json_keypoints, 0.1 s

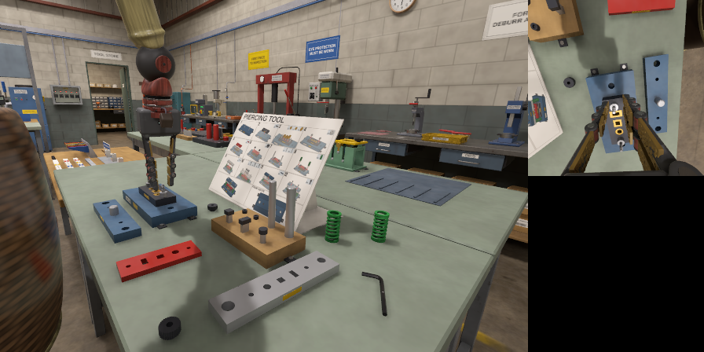R 468 65 983, 4 10 -99, -92 38 0, 28. Base. Camera 58 -518 1178, 81 53 -26, 55 -83 2
{"arm": {"points": [463.4, 53.2, 1102.3, 490.0, 55.5, 982.9, 445.3, 73.9, 983.1]}, "base": [0.0, 0.0, 0.000]}

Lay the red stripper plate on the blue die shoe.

{"arm": {"points": [436.5, 21.2, 1105.5, 473.3, 1.8, 984.8, 406.2, 57.3, 986.9]}}
